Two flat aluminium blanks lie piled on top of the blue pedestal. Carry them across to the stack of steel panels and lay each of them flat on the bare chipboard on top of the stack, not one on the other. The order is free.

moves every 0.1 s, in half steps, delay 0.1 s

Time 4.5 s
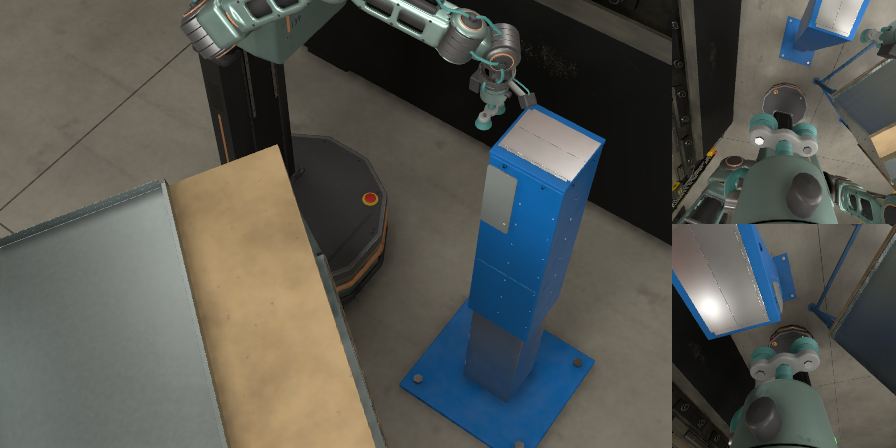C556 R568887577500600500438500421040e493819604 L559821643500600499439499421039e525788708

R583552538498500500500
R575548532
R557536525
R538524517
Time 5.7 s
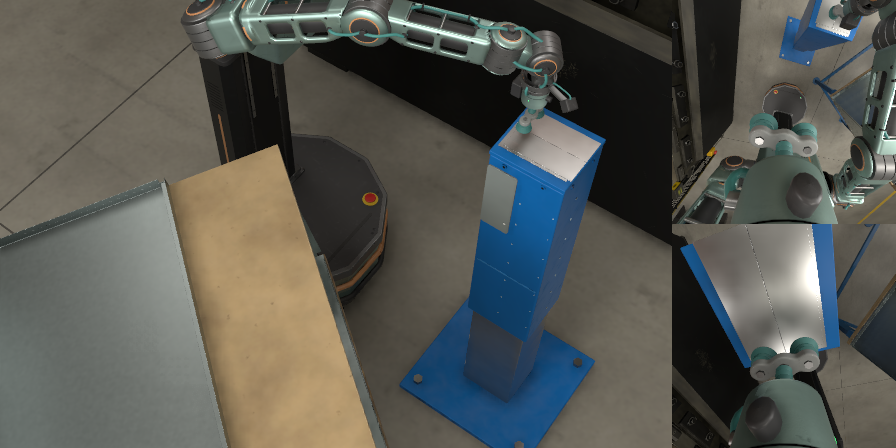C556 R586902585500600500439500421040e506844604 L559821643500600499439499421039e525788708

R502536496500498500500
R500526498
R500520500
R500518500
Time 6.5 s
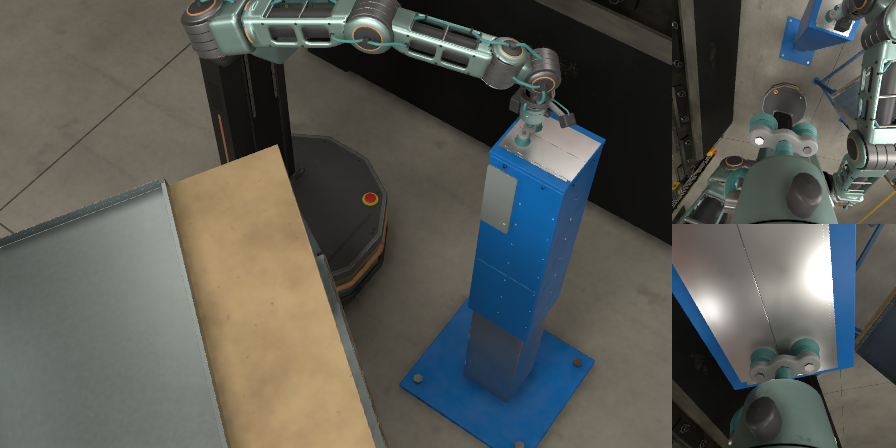C556 R586910585500600500439500421040e507848604 L559821643500600499439499421039e525788708

hold
R500502500500500500460
hold
hold
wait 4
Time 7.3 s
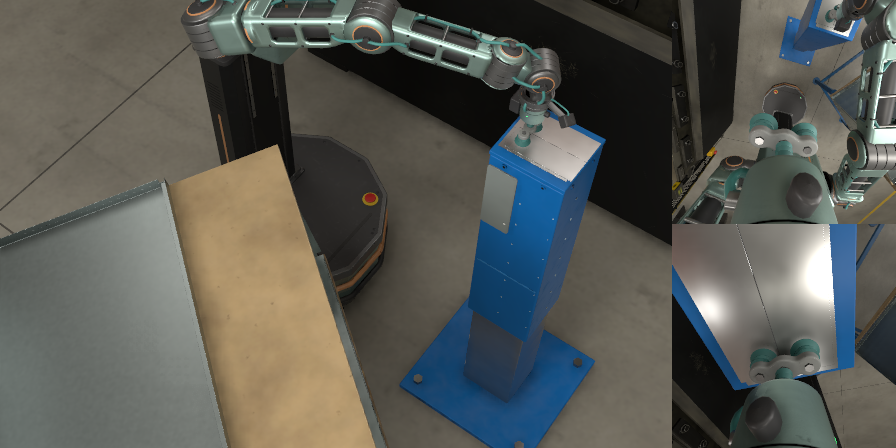C556 R586910585500600500439500421000e507848604 L559821643500600499439499421039e525788708

hold
hold
hold
hold
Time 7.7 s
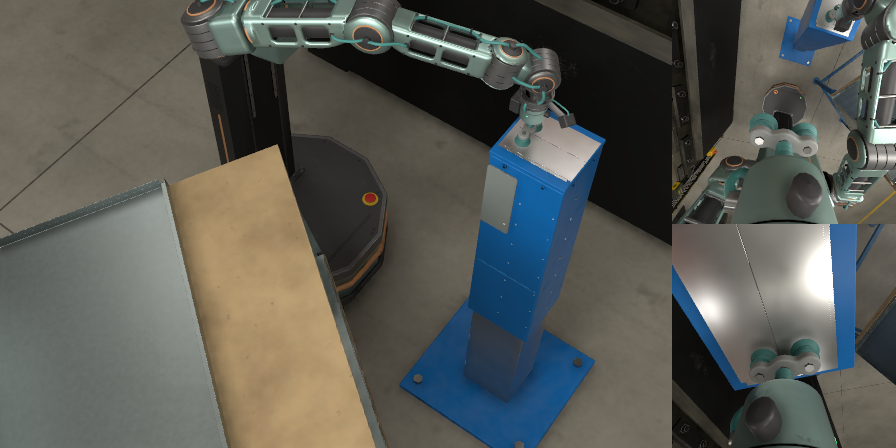C556 R586910585500600500439500421000e507848604 L559821643500600499439499421039e525788708

hold
hold
hold
R500494500
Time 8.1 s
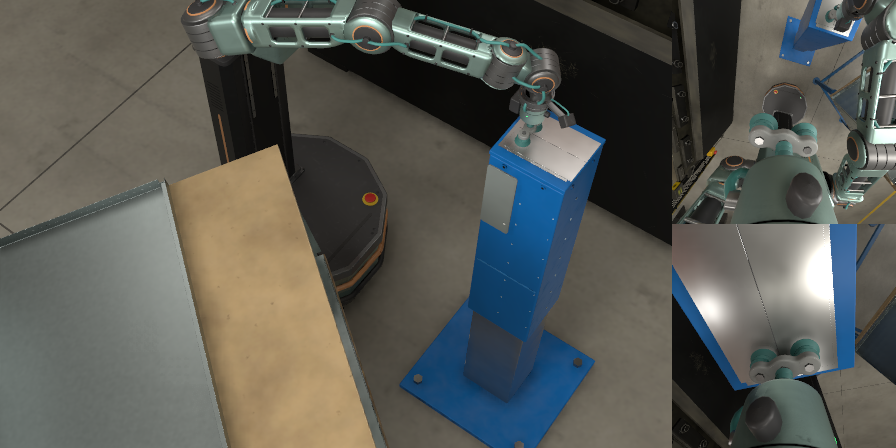C556 R586910585500600500439500421000e507848604 L559821643500600499439499421039e525788708

R500480500
R500462500
R498452500
R500450500
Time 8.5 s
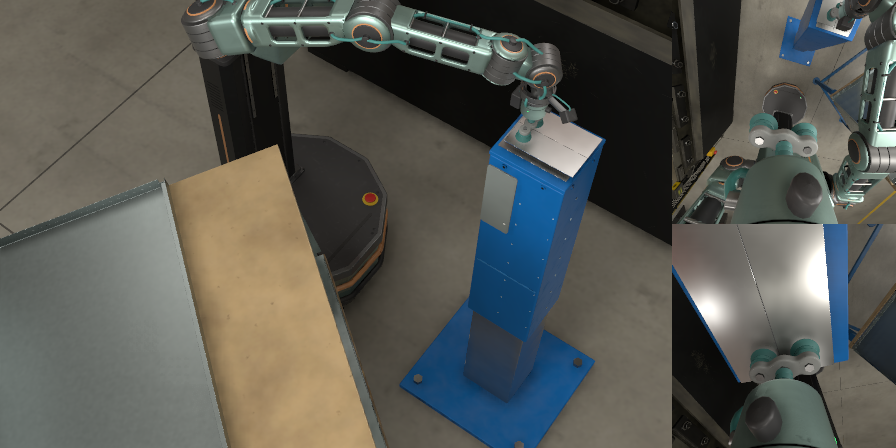C556 R586905585500600500439500421000e506846604 L559821643500600499439499421039e525788708

R500456500
R500470500
hold
R500496500
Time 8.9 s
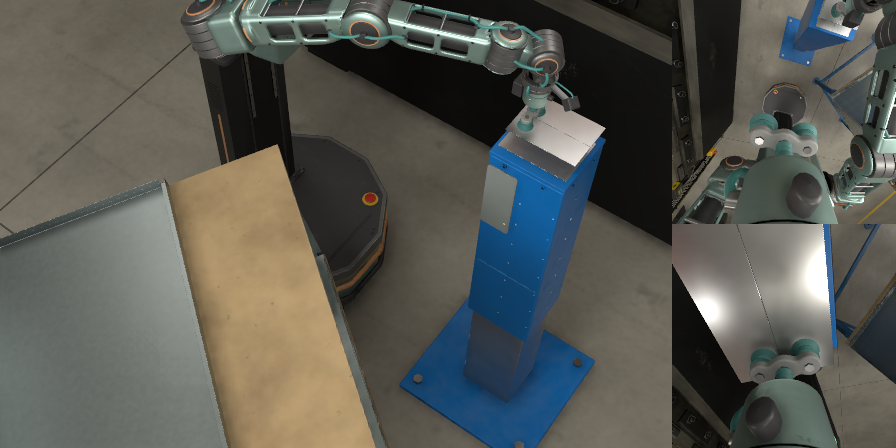C556 R586898585500600500439500421000e506844604 L559821643500600499439499421039e525788708

hold
hold
R484498486500502498500
R463496471
R443492453502504498500
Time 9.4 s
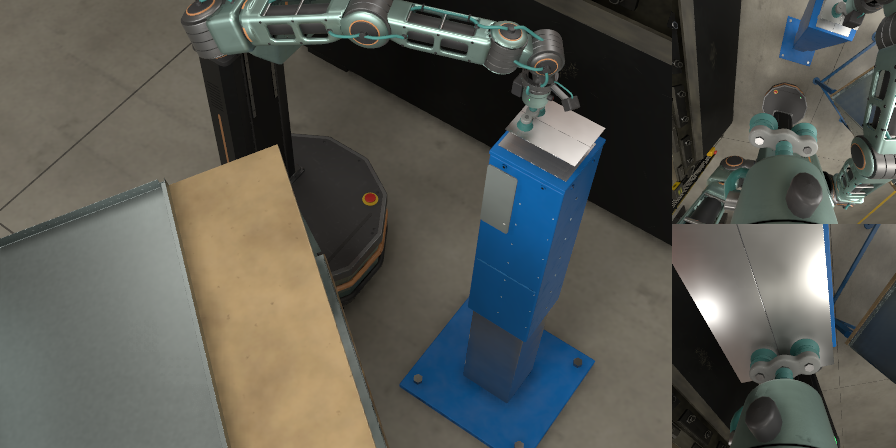C556 R584898583500600500439500421000e503838603 L559821643500600499439499421039e525788708

R427492442502506498500
R418492436502508498500
R414490432502510498500
R416490432502510498500e460452485
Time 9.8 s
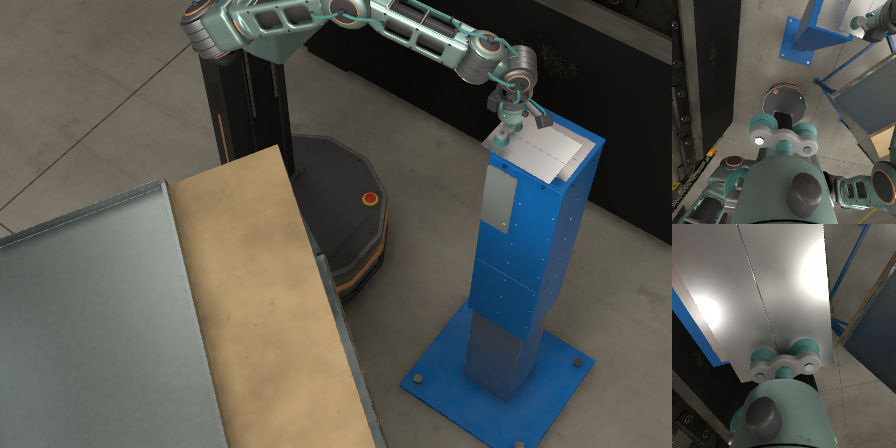C556 R571896572502600501436502423000e496826601 L559821643500600499439499421039e525788708

R416492432502512498500
R414492432502512498500
R414492432502512498500
R414492432502512498500
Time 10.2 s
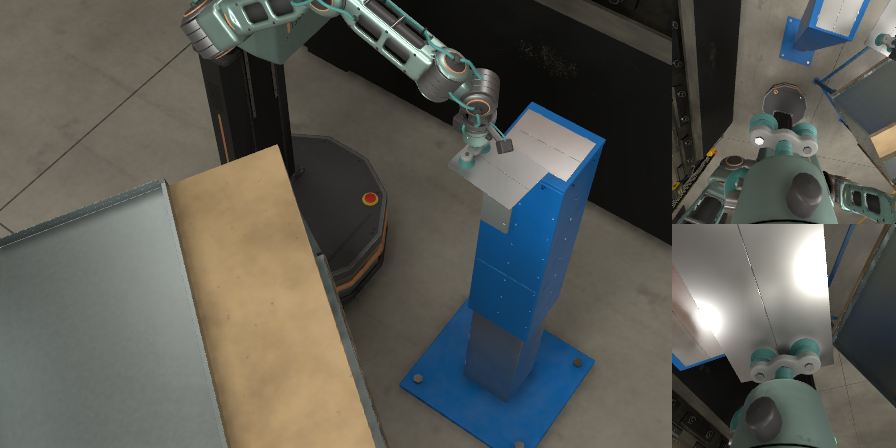C556 R551895556504600502429505430000e485814596 L559821643500600499439499421039e526788708

R414492432502514498500
R414490432502514498500
R416492432502514496500
R416492432502514496500
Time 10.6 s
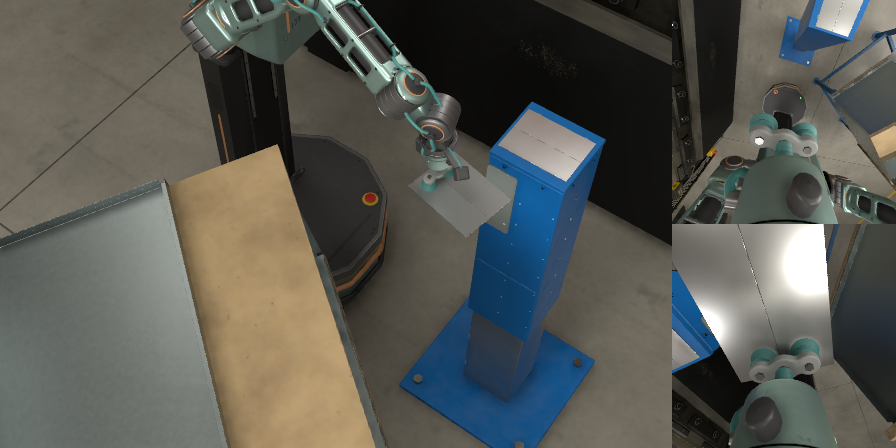C556 R535893543506600503423507436000e478810592 L559821643500600499439499421039e526788708

R414492432502514498500
R416492432502514498500
R414494432502514496500
R414492432502514496500
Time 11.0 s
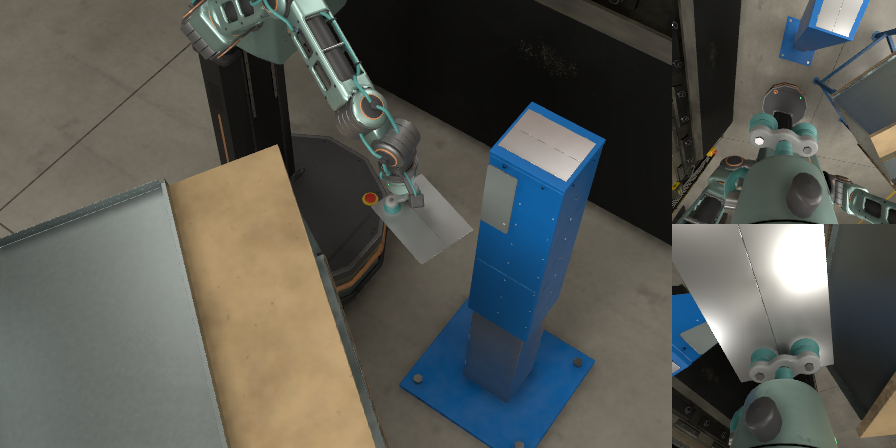C556 R517892528509599504417510445000e468807584 L559821643500600499439499421039e526788708

R416492432502514498500
R416492432502514498500e459506461
R416494434502514496500
R416496434502514496500
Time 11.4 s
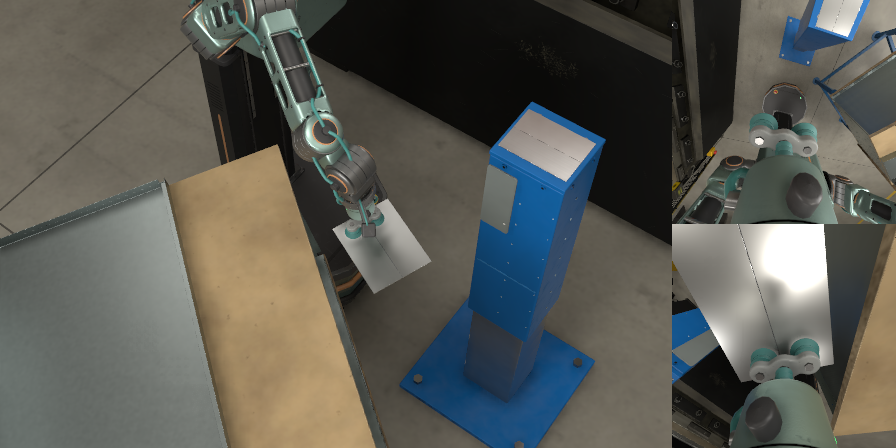C556 R497890512513599505412514455000e456808574 L559821643500600499439499421039e525788708

R414500432502512498500
R414504432500512498500
R414508434500512498500
R414514434502510498500
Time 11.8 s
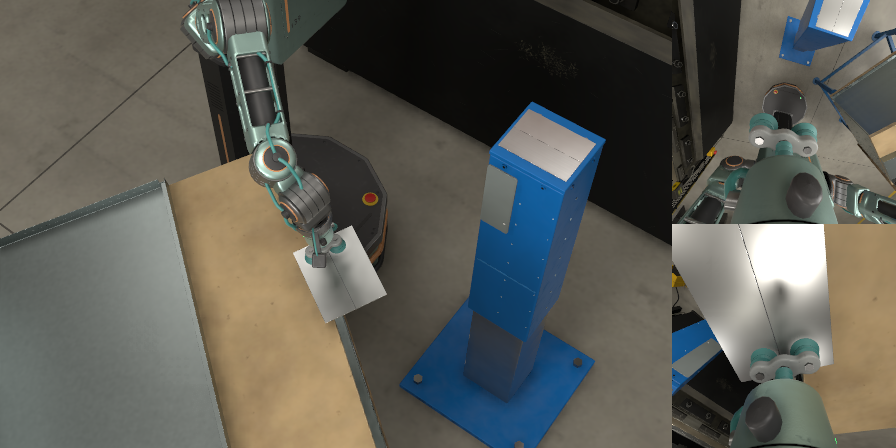C556 R479890497516599505408517464000e444812564 L559821643500600499439499421039e525788708

R416518434502510498500
R416522434500510498500
R418526438500508498500
R437534450500506498500
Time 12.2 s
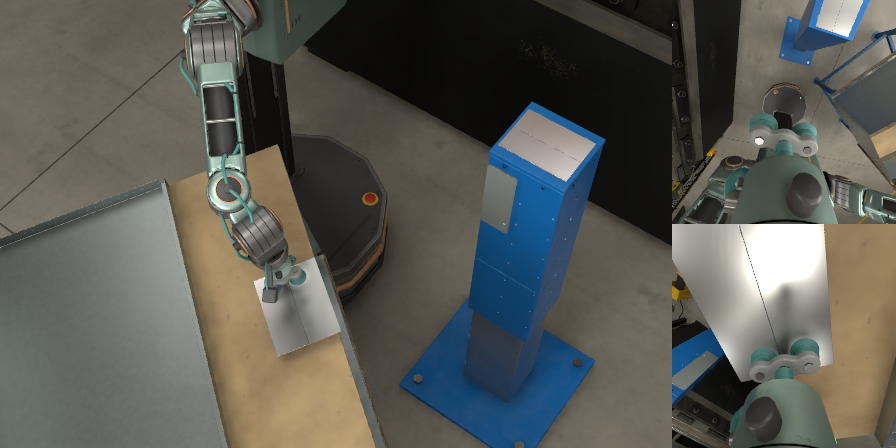C556 R461894483518598506406519470000e433822554 L559821643500600499439499421039e525788708

R457544465
R482544482
R500536496
R508524502
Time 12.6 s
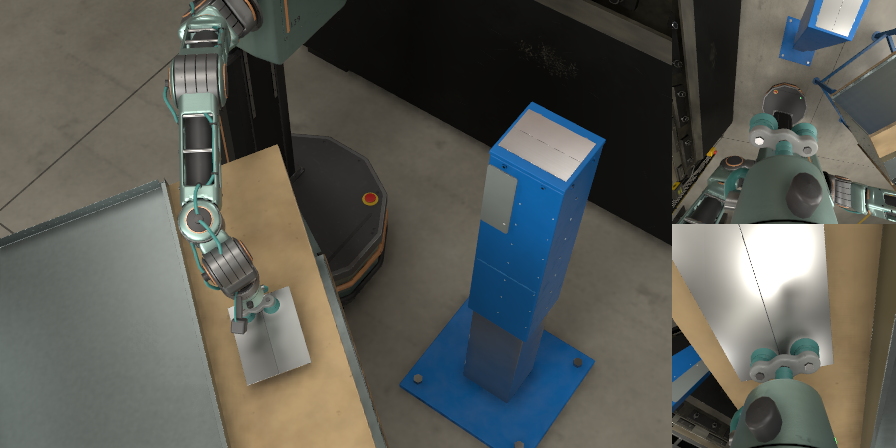C556 R453903477519598506406520472000e430829549 L558821642500600499439499421039e525788708

R506514504
R502510502
R500510502
hold
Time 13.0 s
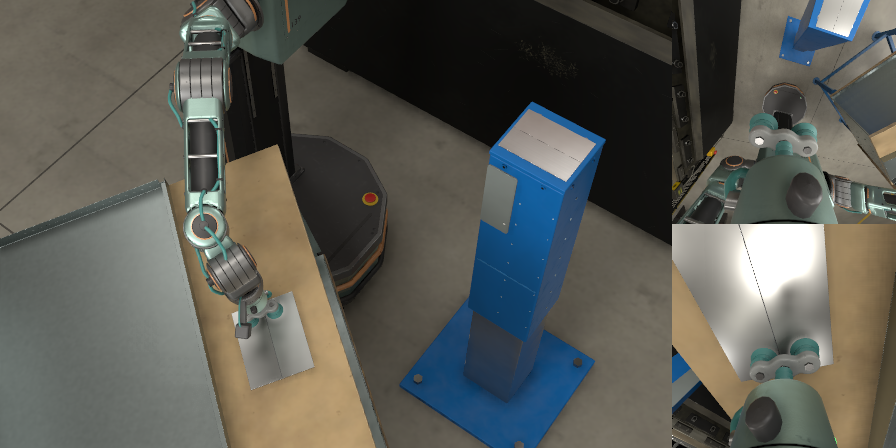C556 R454906477519598505406520472000e431830549 L559821643500600499439499421039e525788708

hold
hold
R502502500500502500530
hold
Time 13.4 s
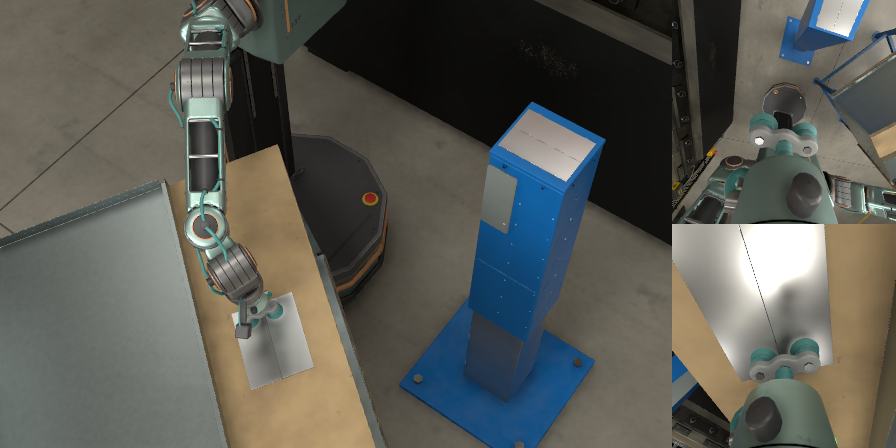C556 R454907477519598505406519472000e431829549 L559821643500600499439499421039e525788708

hold
hold
R500502500
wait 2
R500498500
R496486498
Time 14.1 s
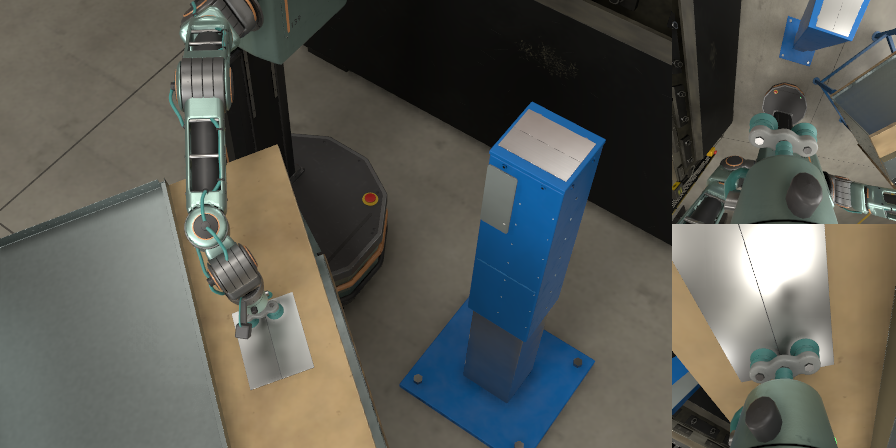C556 R454907477519598505406519473040e431829549 L559821643500600499439499421039e525788708

R494466498
R500448506500498500500
R514438518500494500500
R539442535500494502500
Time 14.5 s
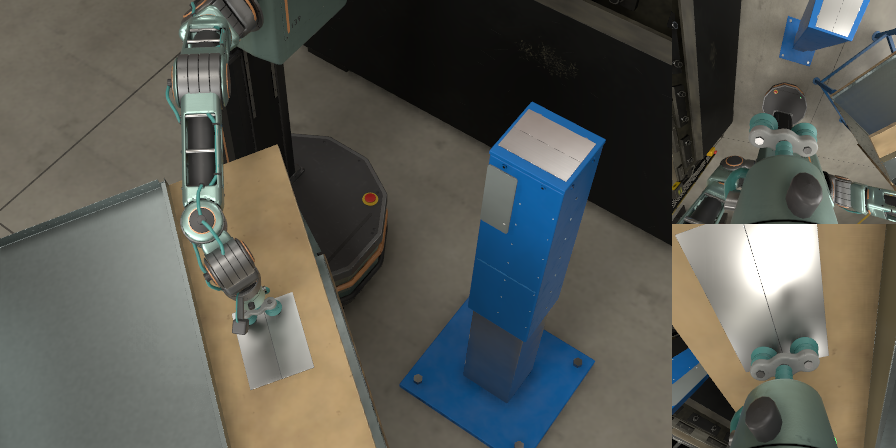C556 R453901477519598505406519472040e430827551 L559821642500600499439499421039e525788708

R565460552498492502500
R584474564498492502500
R588480568500490504500
R586486568500490504500
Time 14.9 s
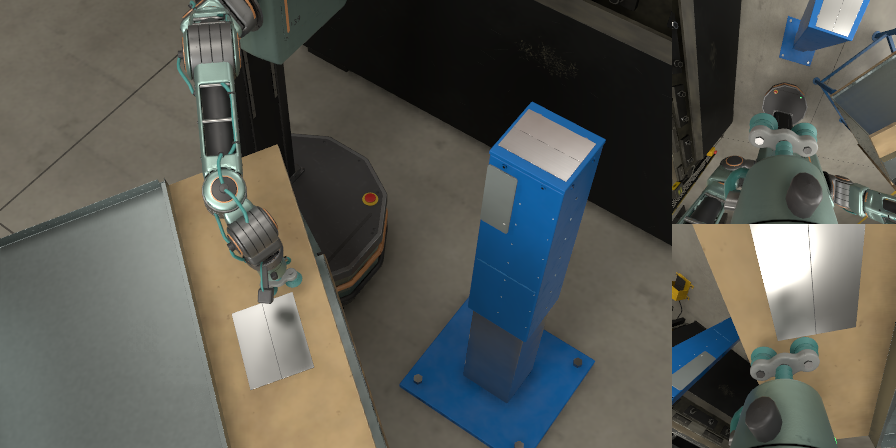C556 R468891489517598505407517466040e440814561 L559821643500600499439499421039e525788708

R586488568498490502500e559470547
R586492570498488502500
R586498570498486502500
R586502572498486502500
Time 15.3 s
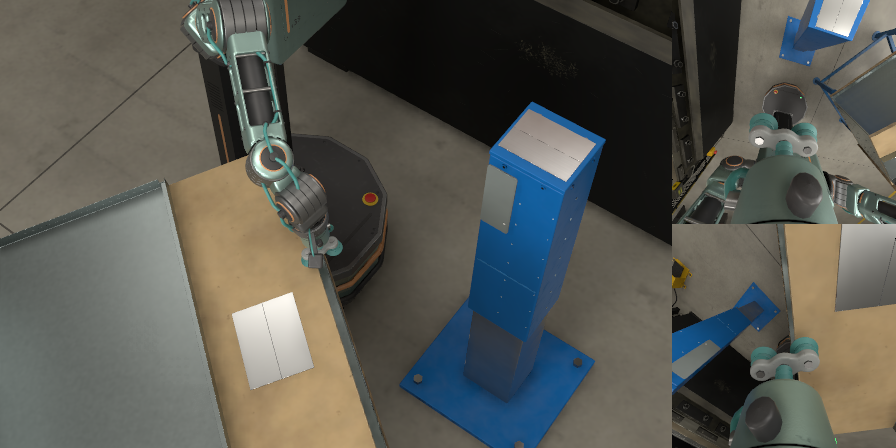C556 R484889502514599505410515460040e450809569 L558821643500600499439499421039e525788708

R584504570500488504500
R584506570500488504500
R586508570498486502500
R586508570498486502500
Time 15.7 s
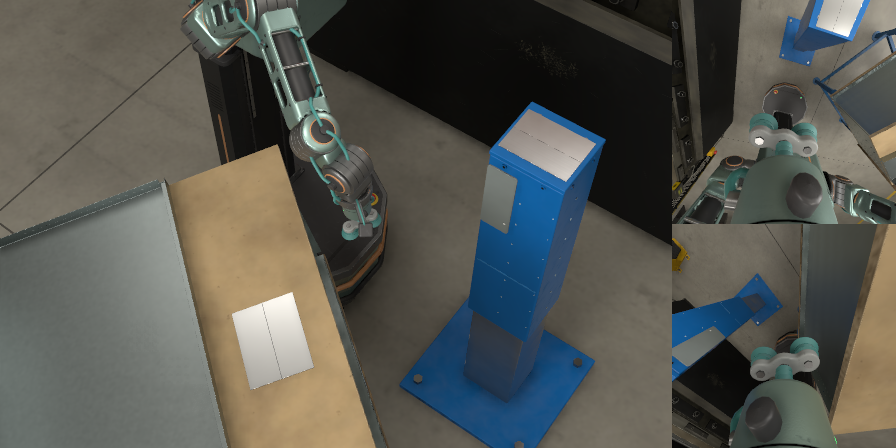C556 R504891519511599505414512450040e463807581 L559821643500600499439499421039e525788708

R586506570498486504500
R586506570498486504500
R584506568498486502500
R584508570498486502500
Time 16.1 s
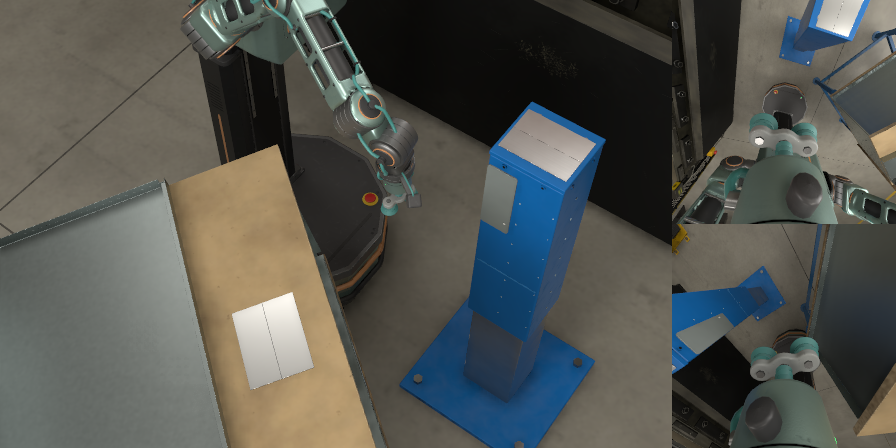C556 R522892534507600504420508441040e473808589 L559821643500600499439499421039e525788708

R584508570498488502500
R586506570498488502500
R584506570498486504500
R584508570498486504500
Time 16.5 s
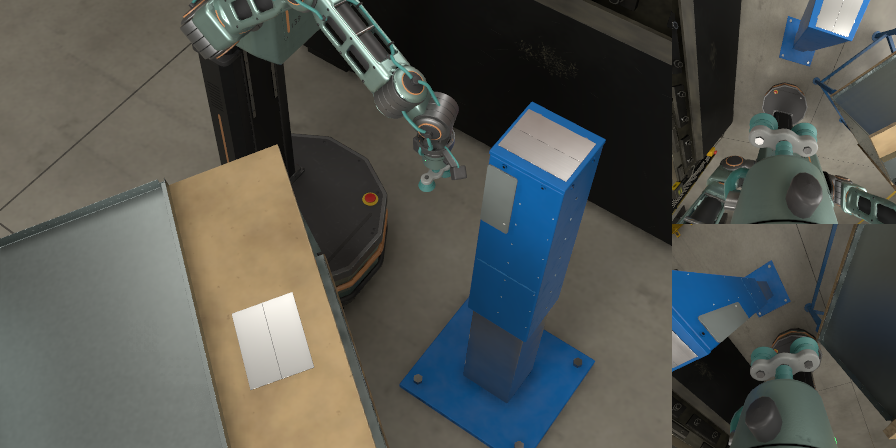C556 R538894547505600503425506434040e480811594 L559821643500600499439499421039e525788708

R584508570498488502500
R584508568498490502500
R584508568498490502500
R586508570498490502500
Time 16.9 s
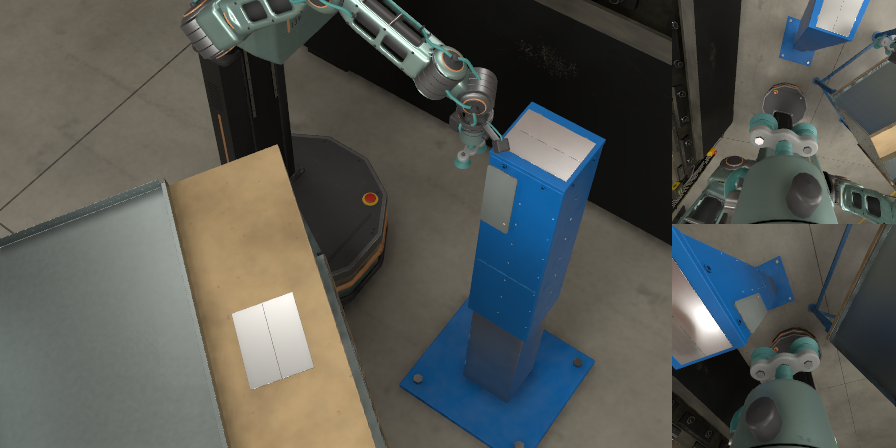C556 R558895564502600502431502427040e491819600 L559821643500600499439499421039e525788708

R586508570498490500500
R582508568498490500500
R576508564498492500500
R563506552
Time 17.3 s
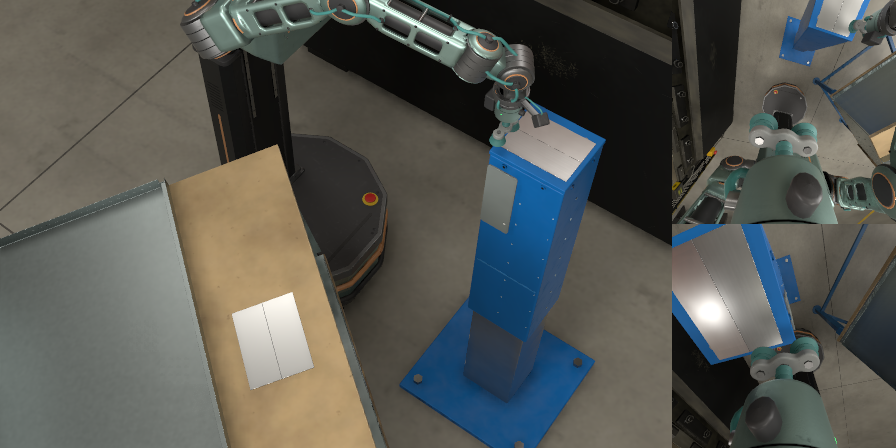C556 R576897578500600500437500423040e500832603 L559821643500600499439499421039e525788708

R545504537500498500500
R527502521500498500500
R510502508
hold
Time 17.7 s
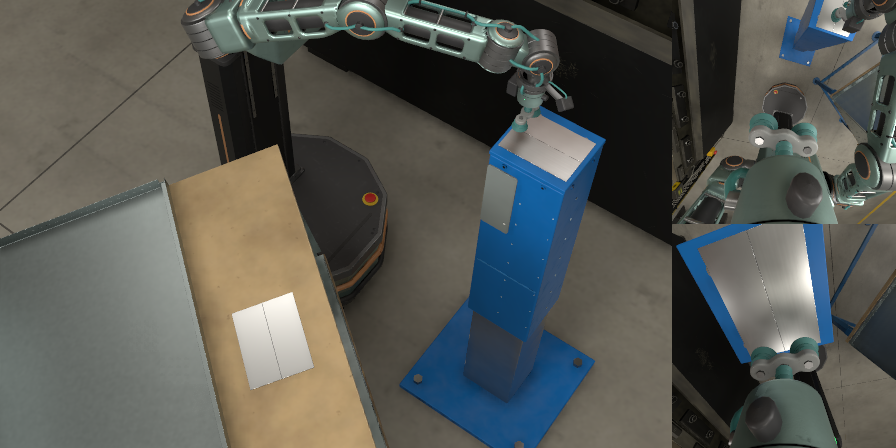C556 R584898585500600500438500421040e504840604 L559821643500600499439499421039e525788708

hold
hold
R498518500
R498538500
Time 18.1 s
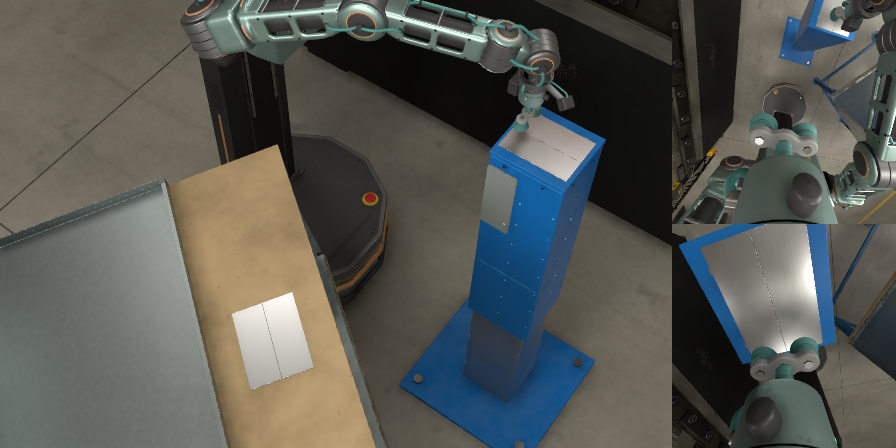C556 R584898585500600500438500421040e504840605 L559821643500600499439499421039e525788708

R498546500500498500500
R498540500
R498530500
R500522500
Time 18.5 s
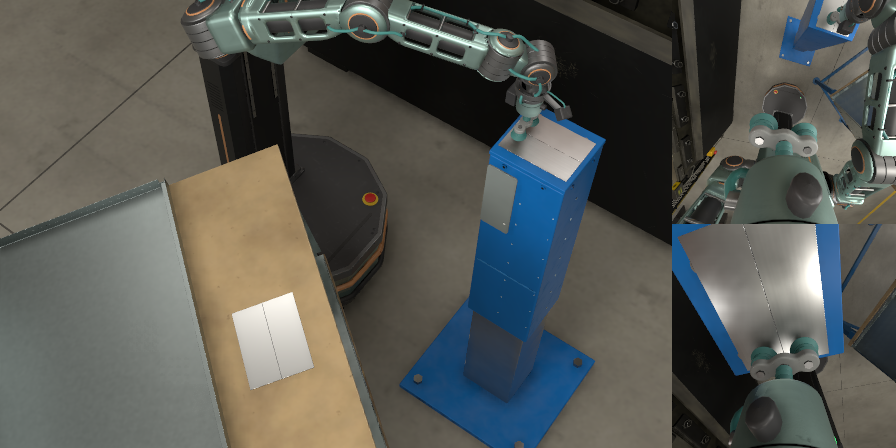C556 R584906585500600500439500421040e505841605 L559821643500600499439499421039e525788708

R500516500
R500516500
hold
hold
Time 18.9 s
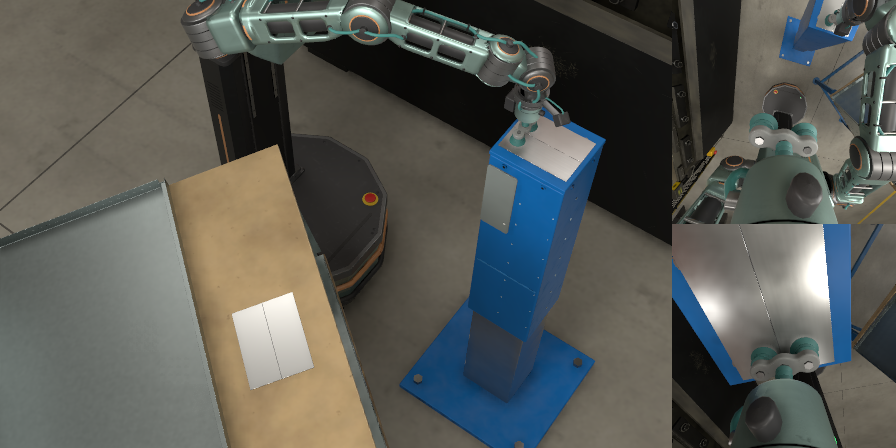C556 R584910585500600500439500421040e506843605 L559821643500600499439499421039e525788708

hold
R500506500
R500510500
hold
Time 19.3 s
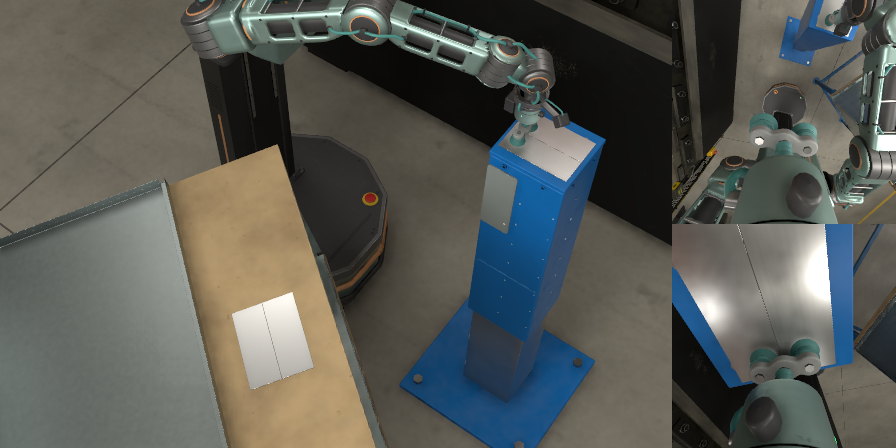C556 R584911585500600500439500421040e506843605 L559821643500600499439499421039e525788708

R500506500
hold
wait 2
R500504500500500500460
hold
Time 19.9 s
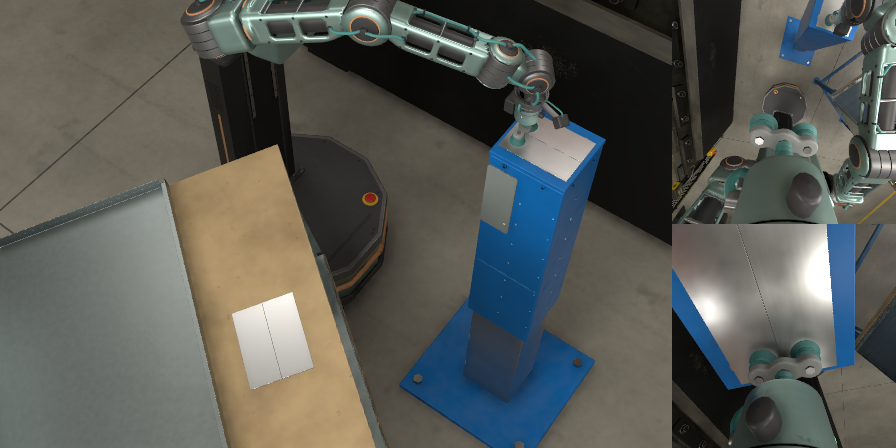C556 R584912585500600500439500421040e506843605 L559821643500600499439499421039e525788708

hold
hold
hold
hold
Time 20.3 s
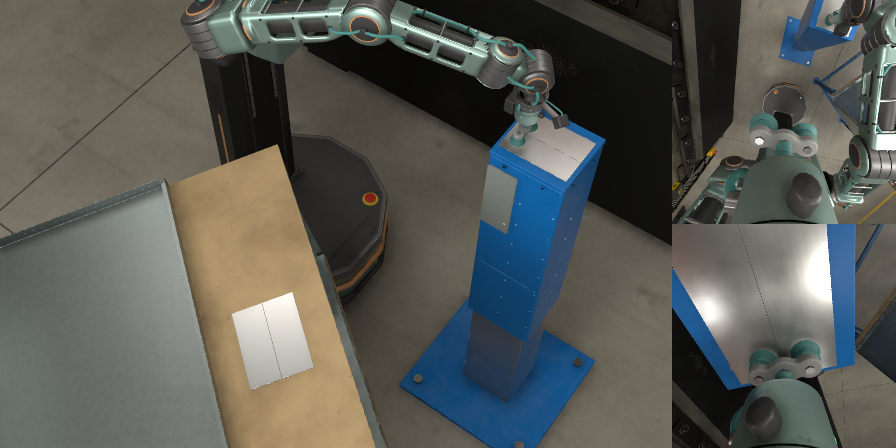C556 R584912585501600500439500421000e506843605 L559821643500600499439499421039e525788708

hold
hold
hold
hold
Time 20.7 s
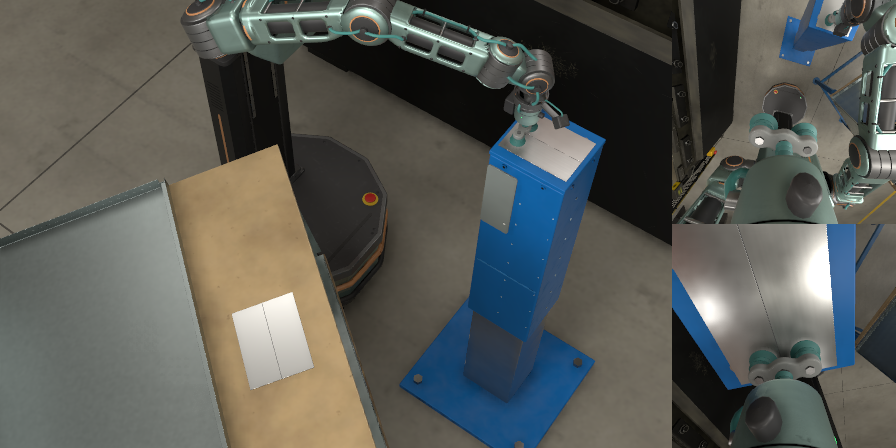C556 R584912585501600500439500421000e506843605 L559821643500600499439499421039e525788708

R500494500
R498474500
R500456500
R500448500
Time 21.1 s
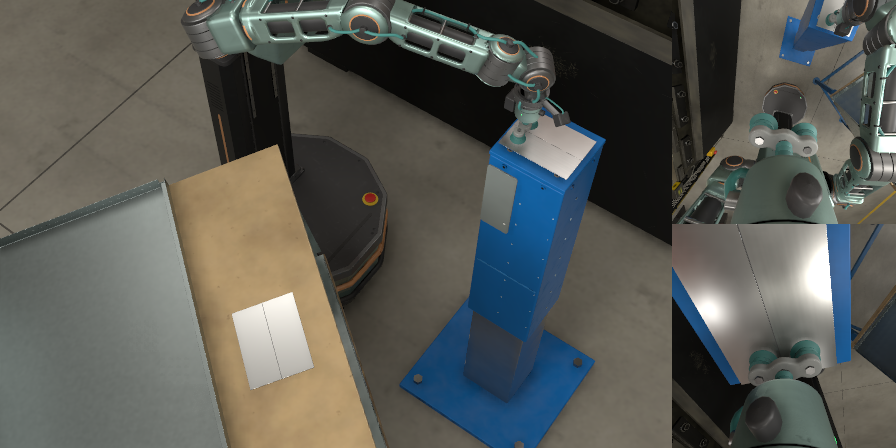C556 R584907585500600500439500421000e505841605 L559821643500600499439499421039e525788708

R498450500
R500458500
R500472500
hold
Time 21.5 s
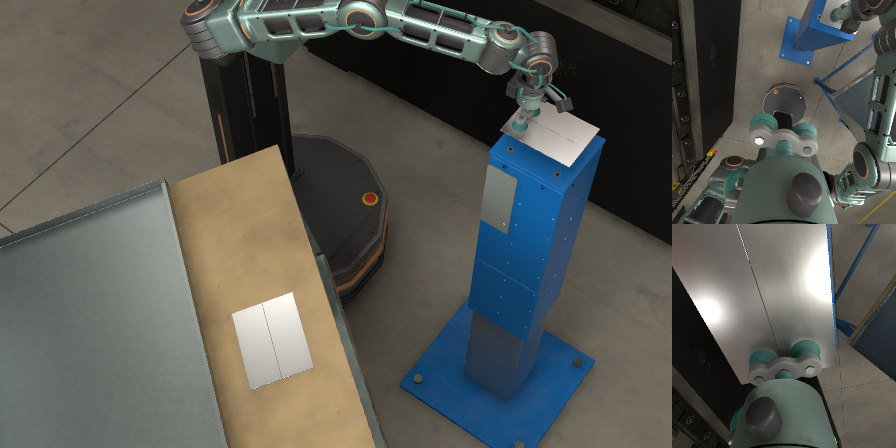C556 R584899585500600500439500421000e504839605 L559821643500600499439499421039e525788708

R500496500
hold
hold
R480498492500502500500
R458496483500504500500
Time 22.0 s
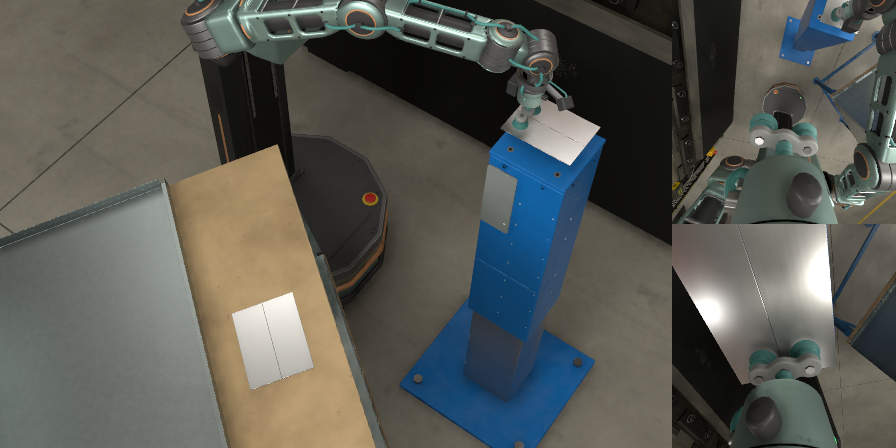C556 R584898585500600500439500421000e504838605 L559821643500600499439499421039e525788708

R433490472500506498500
R415488464502506498500e456420509
R403488462502508498500e454424511
R399490460504512498500e452430511
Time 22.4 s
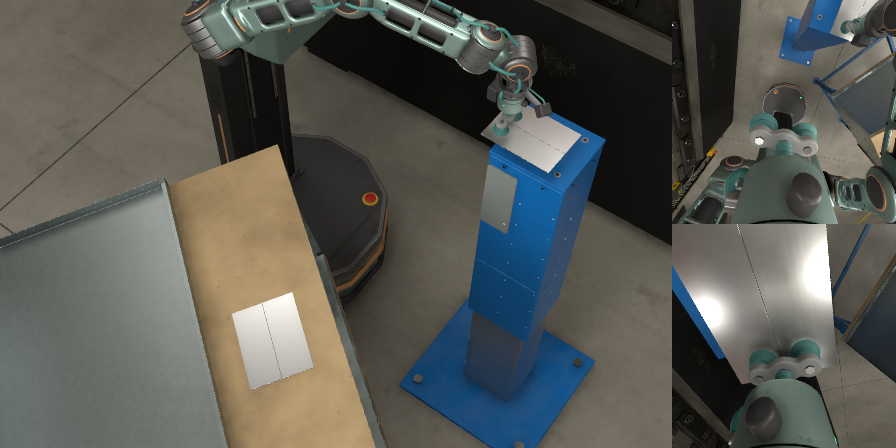C556 R569897579502600500436501424000e494820607 L559821643500600499439499421039e525787708

R399490458504512498500e450438509
R399488456502512498500
R399490458502512498500
R399490458502514498500
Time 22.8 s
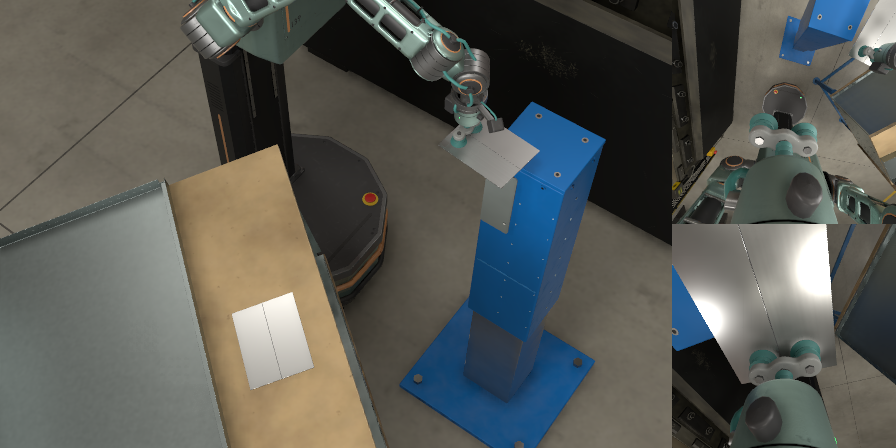C556 R547895570504600502429504430000e484808609 L559821643500600499439499421039e525788708

R399490458502516498500
R399490458502516498500
R401490458504514496500
R401490458504514496500
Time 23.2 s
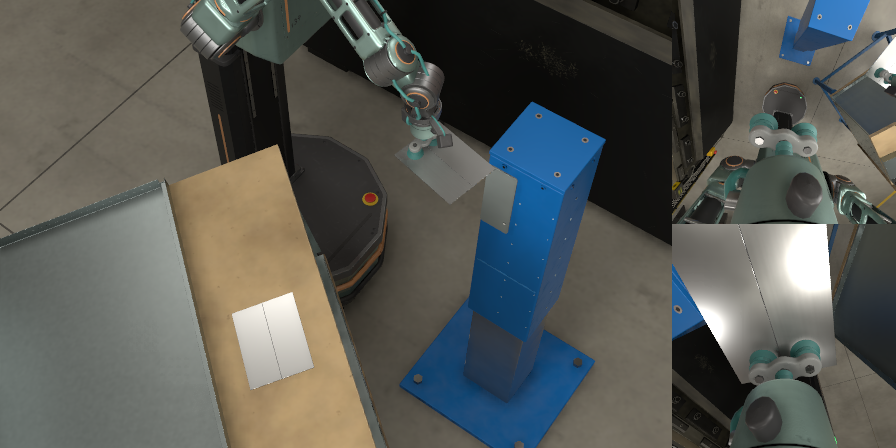C556 R528894562507600503423507437000e476801609 L559821643500600499439499421039e525788708

R401490458502516498500
R399490458502516498500
R399492458502516498500
R399492456502516498500
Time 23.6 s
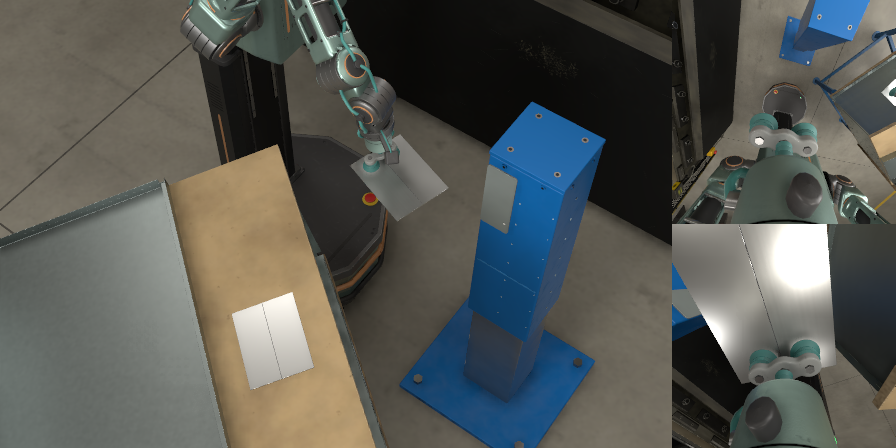C556 R507891554510599505416511446000e466796606 L559821643500600499439499421039e525788708

R401490458502514496500
R399490458502514496500
R399494458502514498500e459492477
R399500458502514498500e463496473
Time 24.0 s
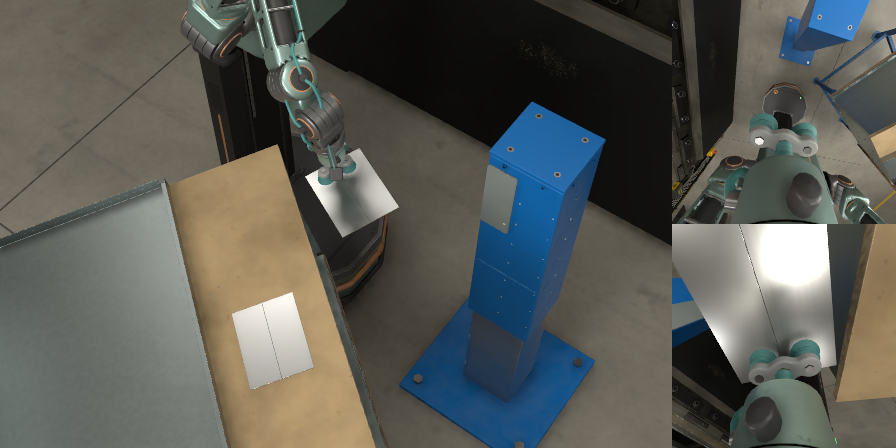C556 R483889543514599505411515457000e452791600 L559821643500600499439499421039e525788708

R401504458502514498500
R401510458502512498500
R401516458502512498500
R401522458502510498500
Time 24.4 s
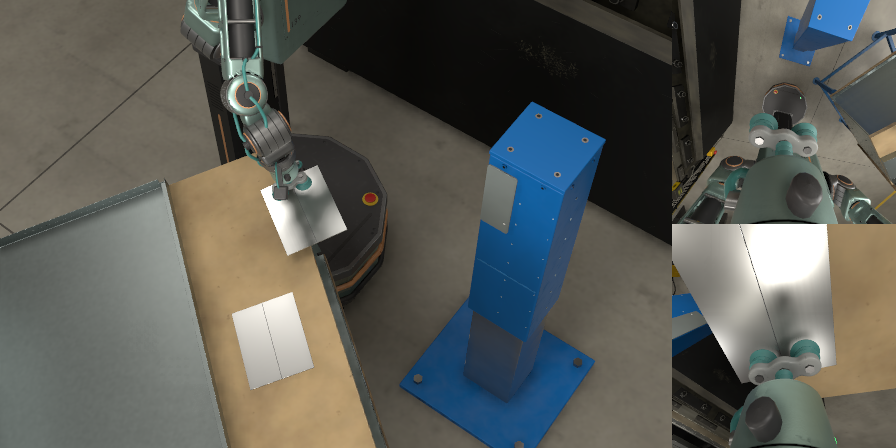C556 R462891535517598506408518466000e443792592 L559821643500600499439499421039e525787708

R403526460502510500500
R411530464500508500500
R441540475
R472550489498502500500
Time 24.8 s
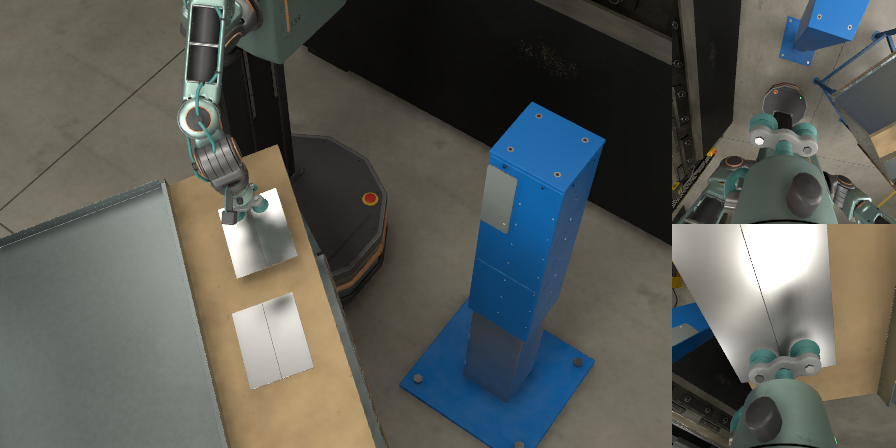C556 R442897526519598506406520473000e435795582 L559821643500600499439499421039e525787708

R494542496
R502530500500502500500
R506518502
R504512502
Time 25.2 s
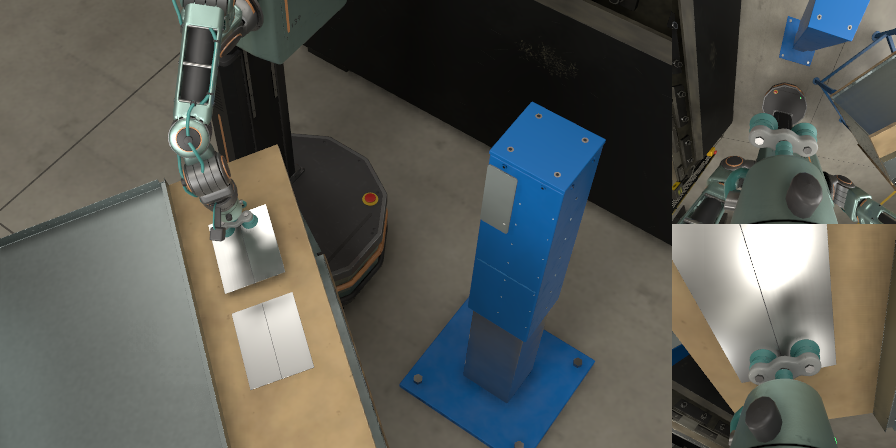C556 R440905525519598506406520474000e436798578 L559821643500600499439499421039e525787708

R502510502
R502510502
hold
hold
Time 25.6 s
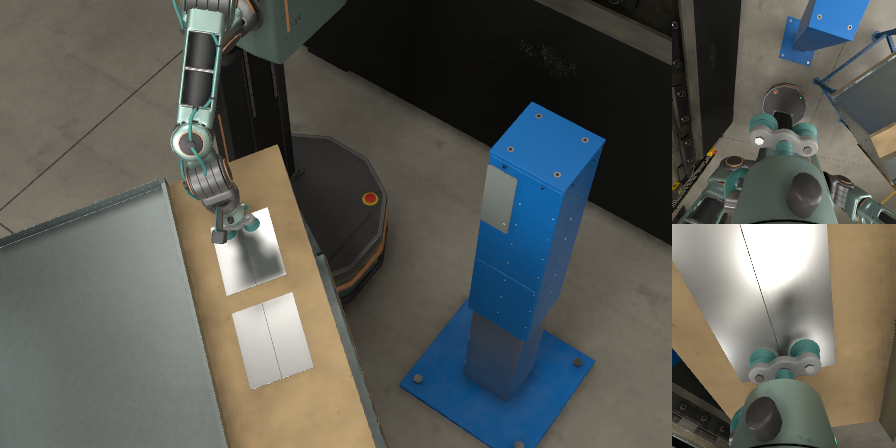C556 R441907526519598505406519474000e436799577 L559821643500600499439499421039e525787708

hold
R502502500502500500530
hold
hold
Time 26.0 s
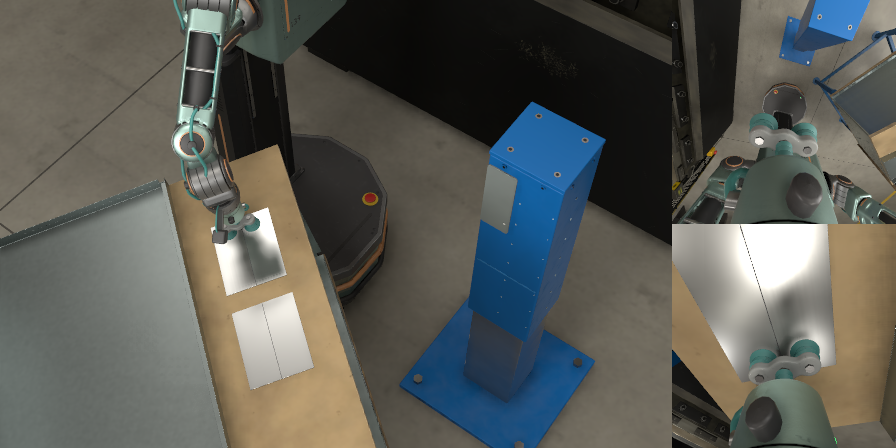C556 R441907526519598505405519474000e437799577 L559821643500600499439499421039e525787708

hold
hold
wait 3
R500496500
R498478498
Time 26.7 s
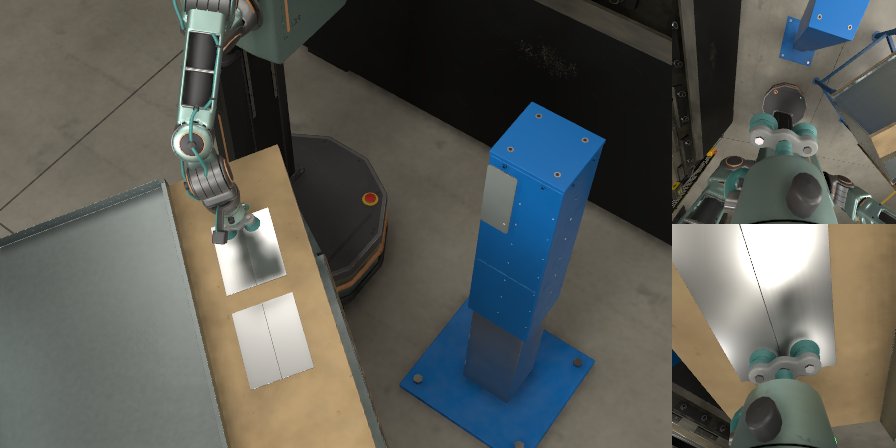C556 R441907526519598505406520474040e436799577 L559821643500600499439499421039e525787708

R498458498
R506434502
R516416508
R526412509e505472556
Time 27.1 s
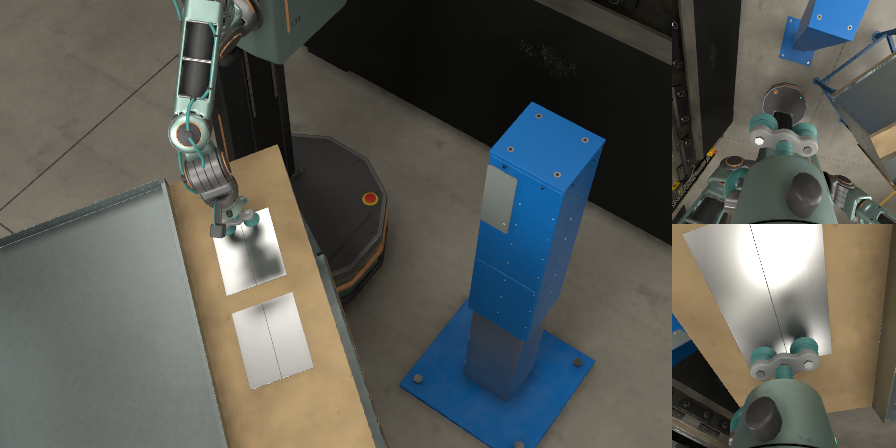C556 R442897526519598505406520474040e435794585 L559821642500600499439499421039e525787708

R532420509e521480547
R528440507e517486534
R520462504
R510480500
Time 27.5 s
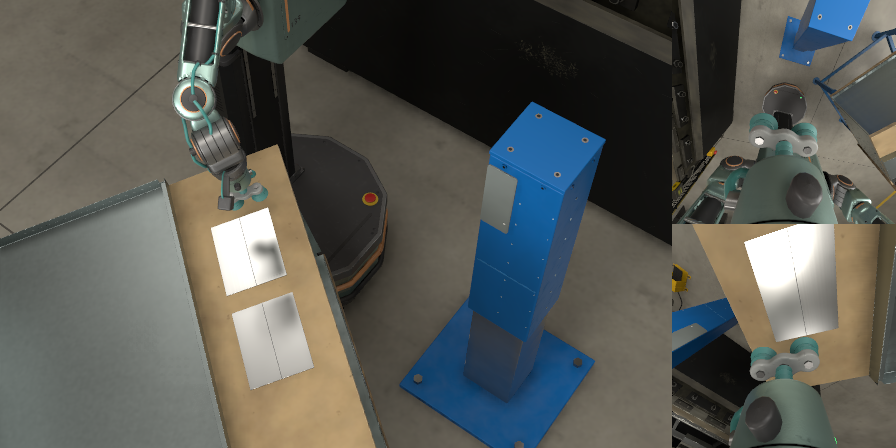C556 R448882528518598505405519474040e438790593 L559821643500600499439499421039e525787708

hold
hold
hold
hold
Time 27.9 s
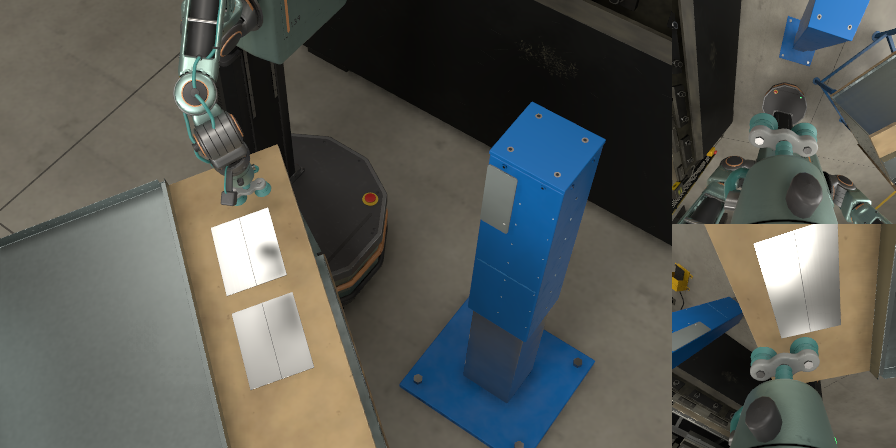C556 R448880528519598506405520474040e437790593 L558821643500600499439499421039e525787708

hold
hold
hold
hold
R500500502
